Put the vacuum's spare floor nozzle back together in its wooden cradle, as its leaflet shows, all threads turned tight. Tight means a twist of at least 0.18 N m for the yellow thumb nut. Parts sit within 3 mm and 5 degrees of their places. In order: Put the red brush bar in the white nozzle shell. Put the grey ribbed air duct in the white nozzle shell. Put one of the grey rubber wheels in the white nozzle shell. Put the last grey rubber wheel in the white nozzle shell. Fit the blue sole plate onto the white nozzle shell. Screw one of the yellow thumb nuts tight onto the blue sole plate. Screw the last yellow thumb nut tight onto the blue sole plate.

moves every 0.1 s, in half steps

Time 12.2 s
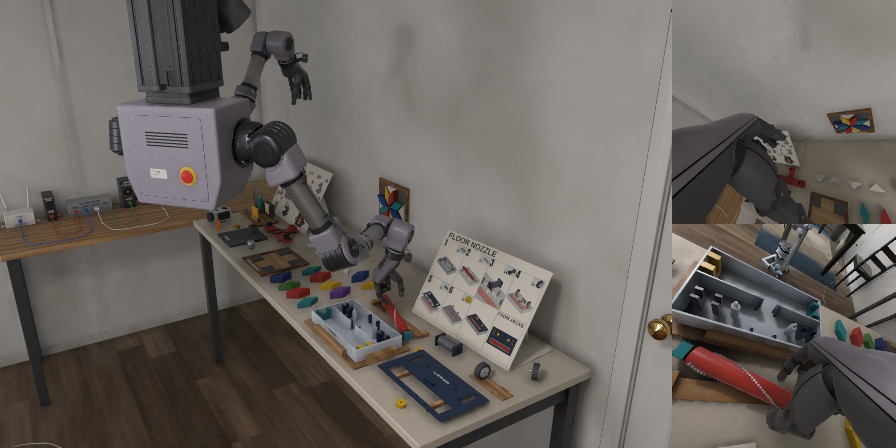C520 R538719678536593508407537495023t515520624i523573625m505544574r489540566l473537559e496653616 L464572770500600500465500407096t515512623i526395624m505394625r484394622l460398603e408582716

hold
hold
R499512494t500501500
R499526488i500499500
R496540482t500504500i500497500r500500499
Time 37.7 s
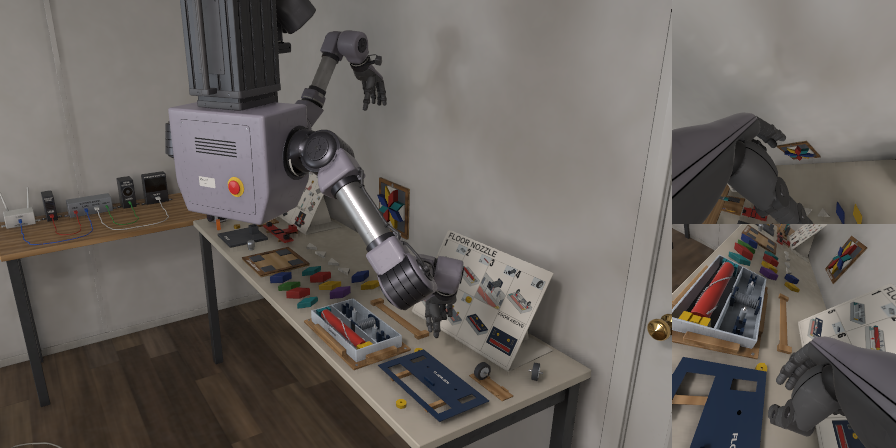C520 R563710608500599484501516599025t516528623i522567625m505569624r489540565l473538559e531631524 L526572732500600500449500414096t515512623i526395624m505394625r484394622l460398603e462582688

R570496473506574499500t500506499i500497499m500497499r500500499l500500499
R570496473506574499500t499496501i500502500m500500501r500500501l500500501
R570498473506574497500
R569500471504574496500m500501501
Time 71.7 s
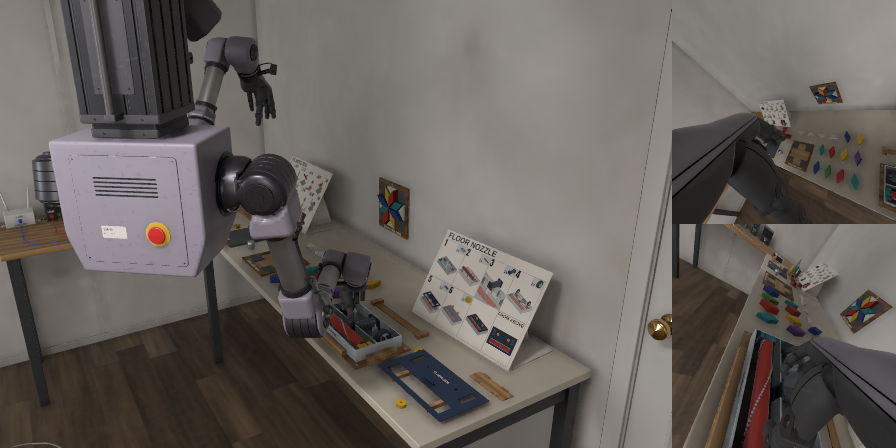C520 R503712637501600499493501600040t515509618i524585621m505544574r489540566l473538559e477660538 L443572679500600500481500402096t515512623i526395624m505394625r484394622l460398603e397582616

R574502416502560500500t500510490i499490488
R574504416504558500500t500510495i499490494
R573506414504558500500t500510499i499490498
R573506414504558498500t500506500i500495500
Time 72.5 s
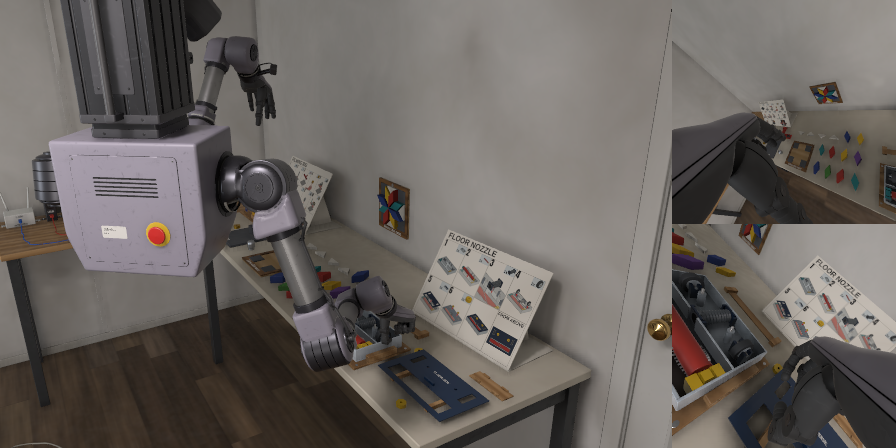C520 R535714602503600502569496572015t516525609i523566610m505544574r489540566l473538559e490657506 L443572679500600500481500402096t515512623i526395624m505394625r484394622l460398603e397582616

R572516416502556498500
R570520418502554496500t500503498i500495498m500500499l500500499
R568526420502552496500t500500499i500499500m500500501l500500501
R554526436502538498500t500501499i500499499m500499500l500500501
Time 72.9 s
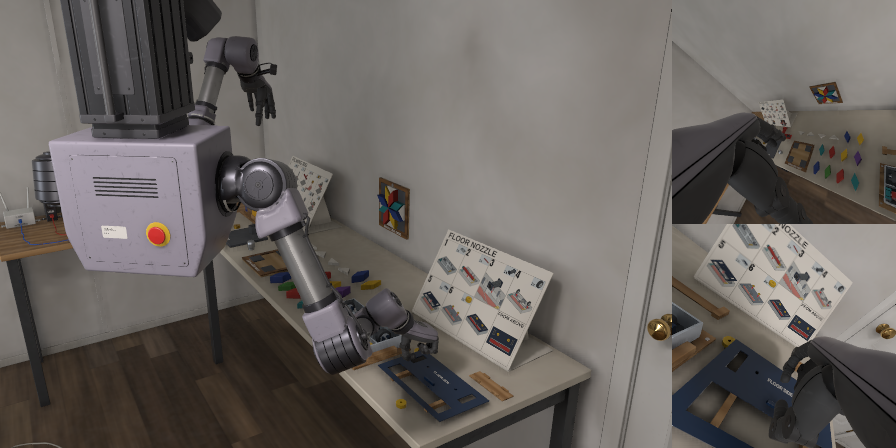C520 R550718584506600502591494540012t516527608i522563609m505544574r489540566l473538559e497652498 L443572679500600500481500402096t515512623i526395624m505394625r484394622l460398603e397582616

R540522456500524498500t500501501i500502501m500500501l500500501
R522514476t500501501
R509508489500504500500
Ri500501500
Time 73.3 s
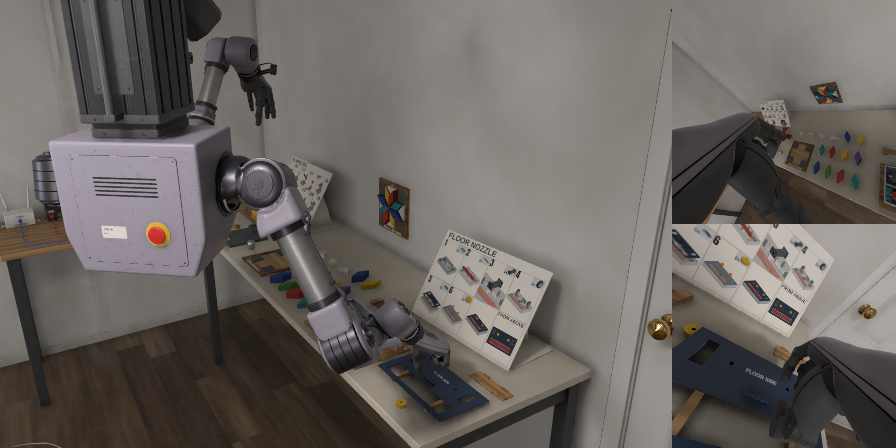C520 R556722578507600502595493530012t516527608i523565610m505543575r489540566l473538560e499651497 L443572679500600500482500402096t515512623i526395624m505394625r484394622l460398603e397582616

hold
hold
hold
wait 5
R498514504
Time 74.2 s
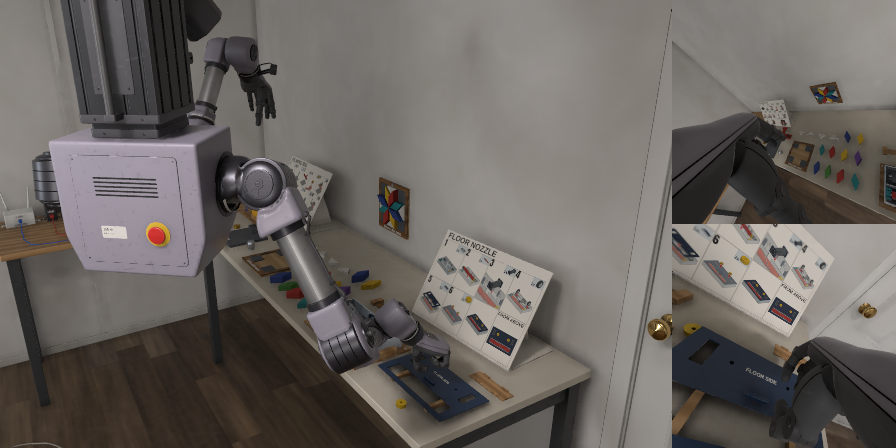C520 R555722578506600502595493530012t516527608i523566609m505544575r489540566l473538560e499651497 L443572679500600500482500402096t515512623i526395624m505394625r484394622l460398603e397582616

R497528510
R496542517t500503499i500497499m500500499l500500499
R498548516t500501500i500499500
R499546512500500498500
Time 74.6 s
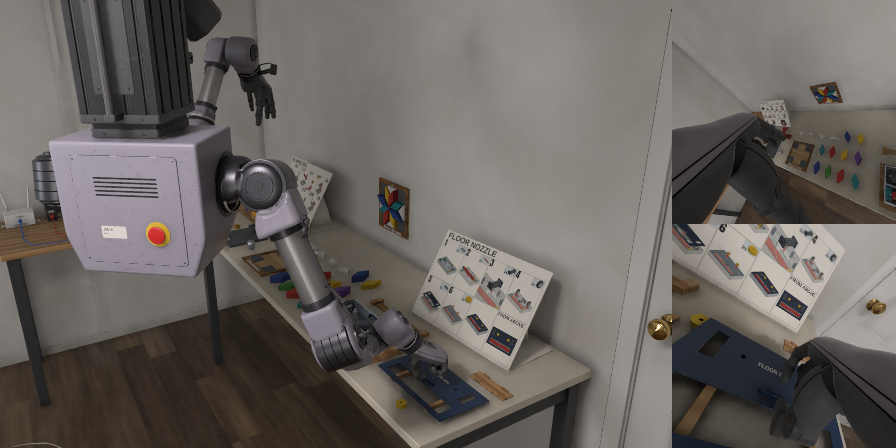C520 R555731581506600502595493530010t516529608i522564609m505544574r489540566l473538559e495655503 L443572679500600500482500402096t515512623i526395624m505394625r484394622l460398603e398582616

R501538506
R500528500
R500518500
hold
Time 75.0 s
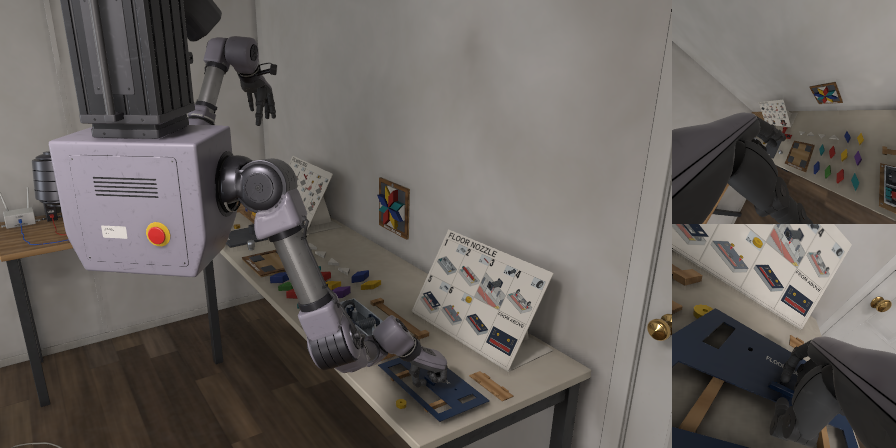C520 R555736582507600502595493530010t516529607i522564609m505544574r489540566l473538559e493656507 L443572679500600500482500402096t515512623i526395624m505394625r484394622l460398603e398582616

hold
Ri500499500
R500504498t500502501i500495500
hold
Rt500503501i500495500
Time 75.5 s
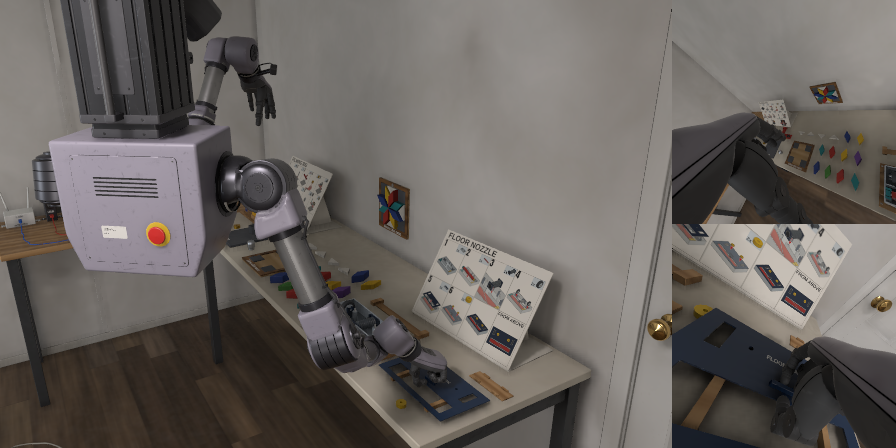C520 R555736582507600502595493530005t516531607i522560609m505544574r489540566l473538559e493656507 L443572679500600500482500402096t515512623i526395624m505394625r484394622l460398603e397582616

Ri500495500
Ri500495500
Rt499502501i500501500
Rt499502501
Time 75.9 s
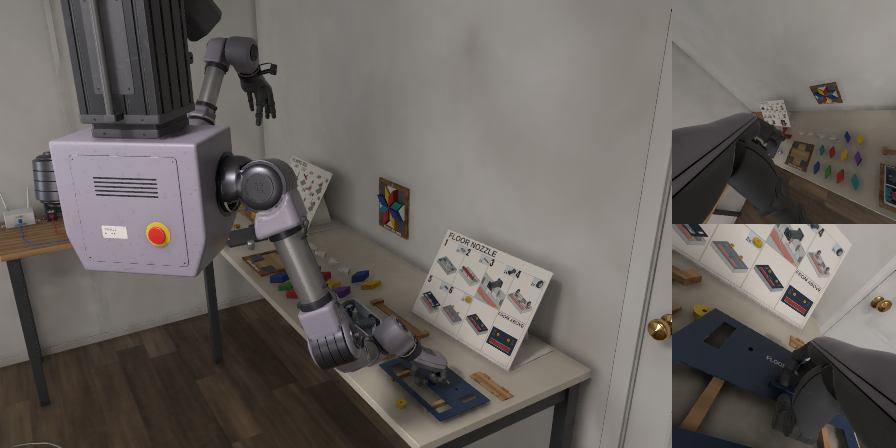C520 R555736582507600502595493530002t516534607i522558609m505544574r489540566l473538559e493656507 L443572679500600500482500402096t515512623i526395624m505394625r484394622l460398603e397582616

Rt499503501
hold
Rt500502501
Rt500502501
hold
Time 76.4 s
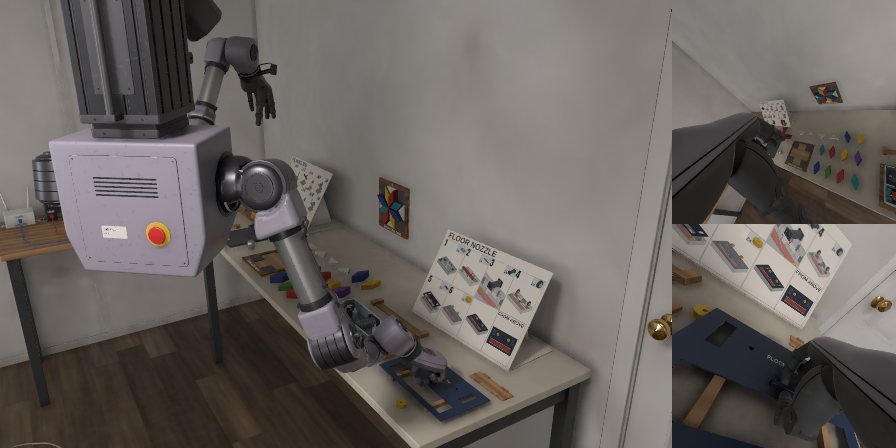C520 R555736582507600502595493530000t515538607i522560609m505544574r489540566l473538559e493656507 L443572679500600500482500402096t515512623i526395624m505394625r484394622l460398603e397582616

Rt500502501
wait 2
Rt500501501
hold
Rt500501501
Rt500502501
Rt500497501
Rt501504497i500492496m500500499r500500499l500500499
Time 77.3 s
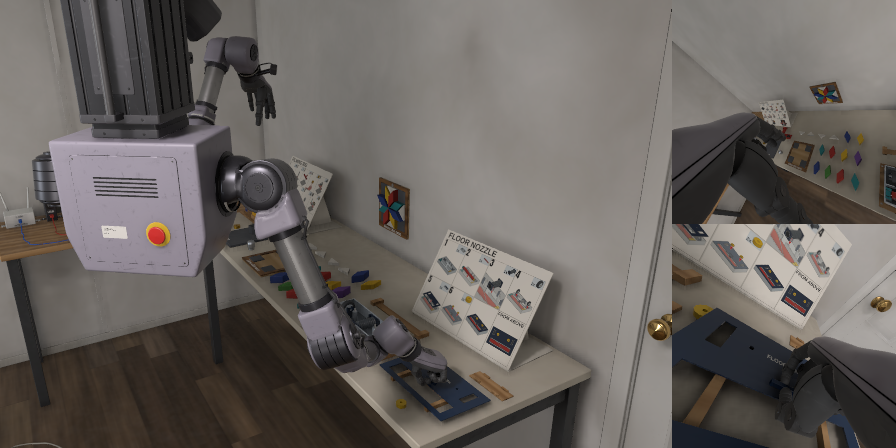C520 R555736582507600502595493530000t516542607i522560609m505544574r489540566l473538559e493656507 L443572679500600500482500402096t515512623i526395624m505394625r484394622l460398603e397582616

Rt502512493i499485491m500500497r500500497l500500497
Rt503519488i498480487
Rt503518489m500500497r500500497
Rm500500497r500500497l500500498
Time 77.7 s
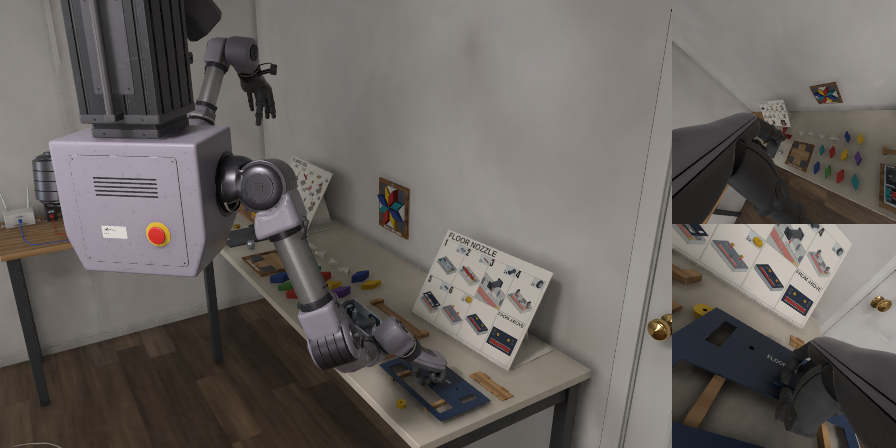C520 R555736582507600502595493530000t516542606i522558609m505544571r489540562l473538556e493656507 L443572679500600500482500402096t515512623i526395624m505394625r484394622l460398603e397582616

Rm500500497l500500498
Rm500500497r500500497l500500498
Rm500500497r500501497l500501498
R498500498
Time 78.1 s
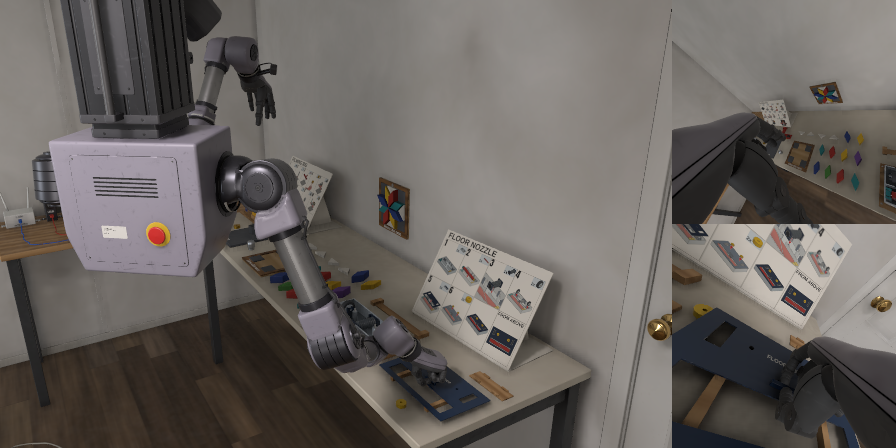C520 R555736582507600502595493530000t516542606i522558609m505544567r488541559l473538554e493656507 L443572679500600500482500402096t515512623i526395624m505394625r484394622l460398603e397582616

R496482502m500500497r500501498l500501498
R495458509
R487434532t504519488m500501497r500501498l500501498
R473426553
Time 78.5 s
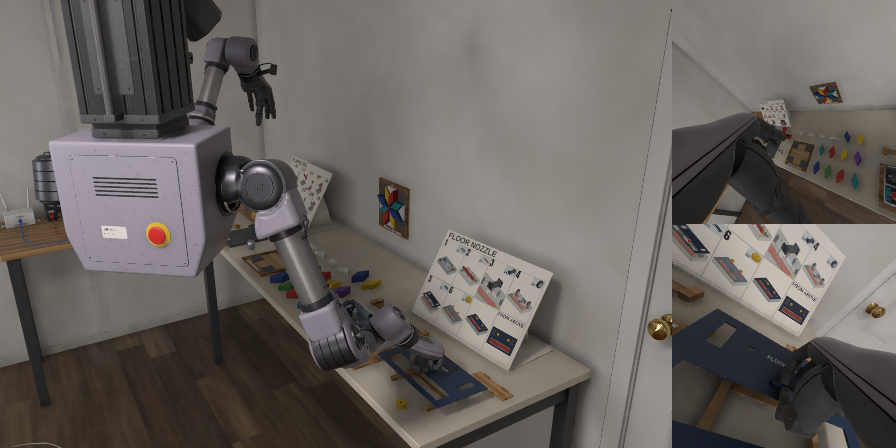C520 R553726585507600502595493530000t516542607i522558609m505544564r488542557l472539552e493656505 L443572678500600500482500402096t515512623i526395624m505394625r484394622l460398603e397582616

R460434575
R454446583
R449460592
R450472594500498498500
